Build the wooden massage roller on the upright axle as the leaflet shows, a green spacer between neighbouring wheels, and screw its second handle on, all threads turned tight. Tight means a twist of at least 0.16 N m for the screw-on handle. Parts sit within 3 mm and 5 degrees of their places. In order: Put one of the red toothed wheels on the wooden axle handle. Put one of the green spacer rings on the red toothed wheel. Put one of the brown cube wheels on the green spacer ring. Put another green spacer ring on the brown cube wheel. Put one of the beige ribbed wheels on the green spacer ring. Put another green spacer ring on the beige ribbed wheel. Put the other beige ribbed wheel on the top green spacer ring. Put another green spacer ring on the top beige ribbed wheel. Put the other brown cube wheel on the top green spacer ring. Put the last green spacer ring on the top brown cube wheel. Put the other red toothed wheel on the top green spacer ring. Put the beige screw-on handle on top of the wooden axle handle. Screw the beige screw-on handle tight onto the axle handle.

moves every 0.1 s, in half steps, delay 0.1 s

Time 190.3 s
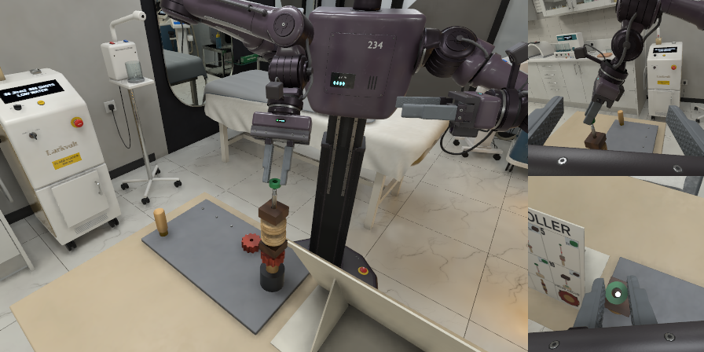C533 R502587377487582444403500523023e452514456 L556550385405507530530521593110e673568423

R499498502
hold
R497498503
hold
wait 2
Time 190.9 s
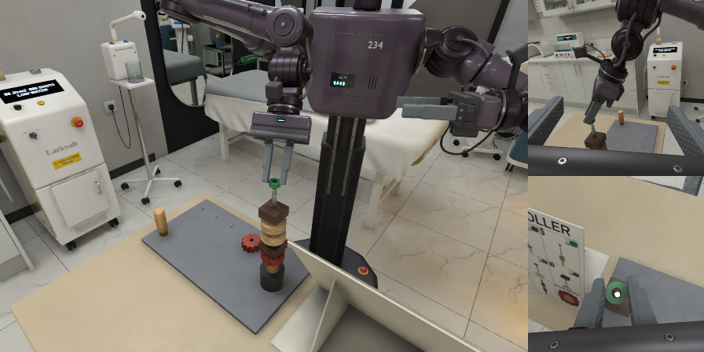C533 R502587377487582444403500523023e452514456 L556550385405507530530521593110e673568423

R499504502
R499512502
R499518504
R499522504
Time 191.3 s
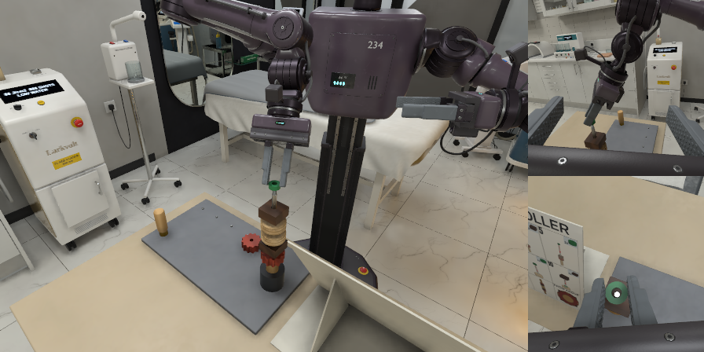C533 R502589377487582444403500523023e451514456 L556550385405507530530521593110e673568423

R499526504
R501528502
R501532502
R499532502
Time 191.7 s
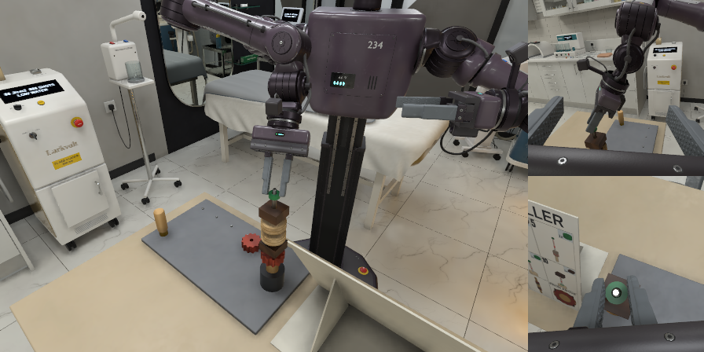C533 R502595377487582444403500523023e451517454 L556550385405507530530521593110e673568423

R499528504
R499518504500500500512
R499508504
R499502502
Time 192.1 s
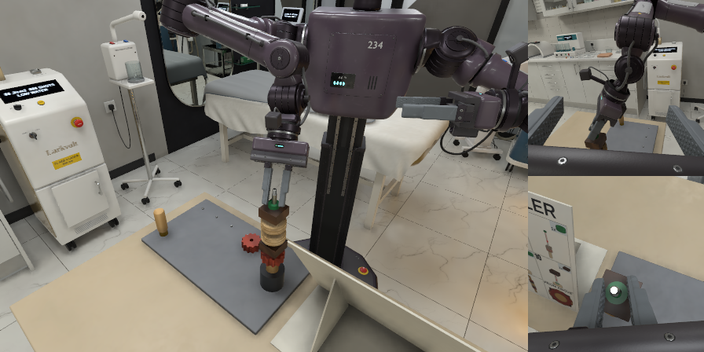C533 R502601377487582444403500523023e451520453 L556550385405507530530521593110e673568423

hold
hold
hold
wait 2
R506492523500500500534
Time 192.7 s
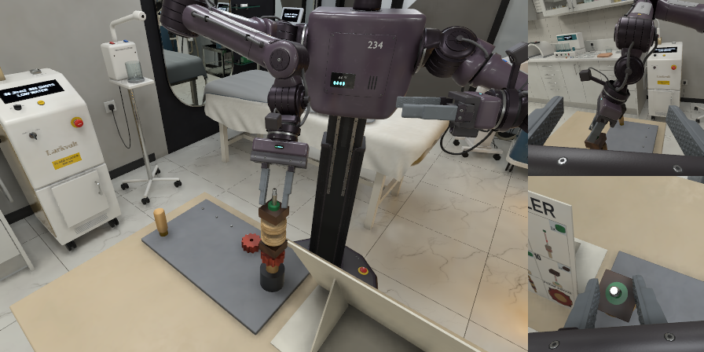C533 R502601377487582444403500523035e451520453 L556550385405507530530521593110e673568423

R513490541
R517508551500504500500e508494494
R516536552500508500500e514502481
R500564546502510501500e506522479
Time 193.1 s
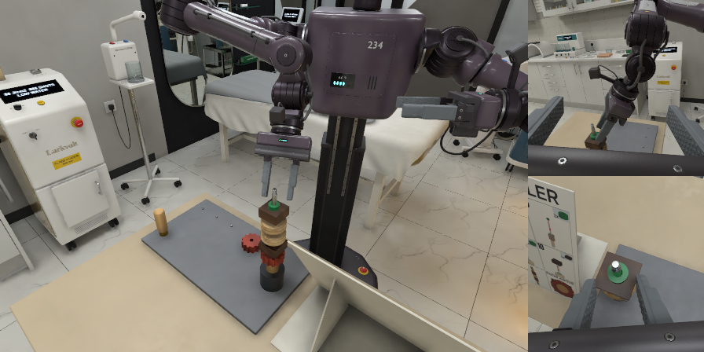C533 R504601384486582444403500524049e451519453 L556550385405507530530521593110e673568423

R481584538502510499500e493540488
R470590539502508499500
R465586542501508498500
R465584544501510498500
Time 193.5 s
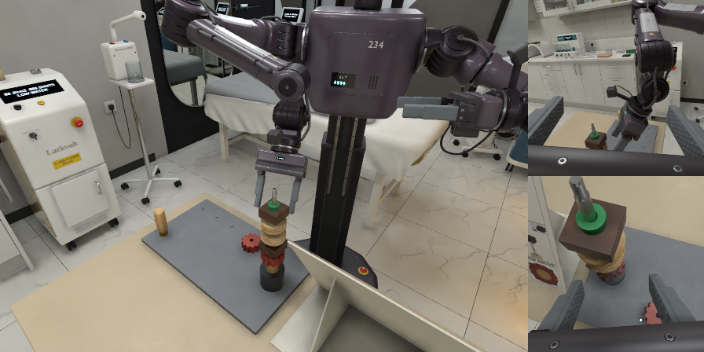C533 R502618393483583447405500531069e451526450 L556551385405507530530521593110e673567423

R465582544502510501500
R465582544502508501500e470566531
R465582542501508498500e463574550
R469574535501508498500e474562547
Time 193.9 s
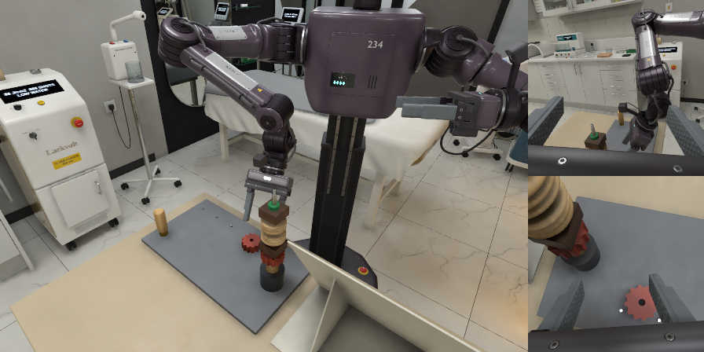C533 R494637402479583449407500538069e445539455 L556550385405507530530521593110e673567423

R474560526500506500500e480548540
R484544514500504500500e485538531
R492530508e493530523
R498514501e497514510
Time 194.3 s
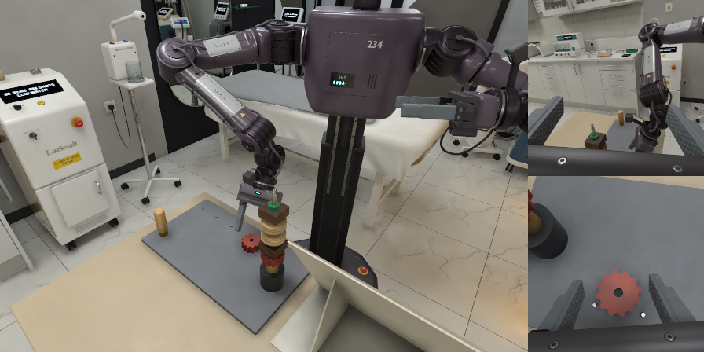C533 R488651408477584451409500542069e440551464 L556550385405507530530521593110e673567423

Re499504502
hold
hold
hold
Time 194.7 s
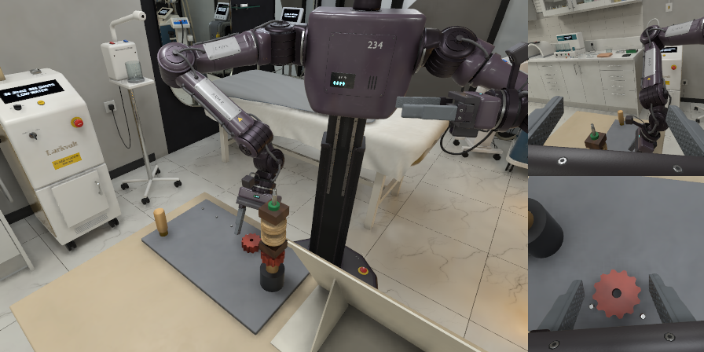C533 R488653408477584451409500542069e440552466 L556550385405507530530521593110e673568423

hold
R501512502
R501524502
R499524502
R499520502500500500460
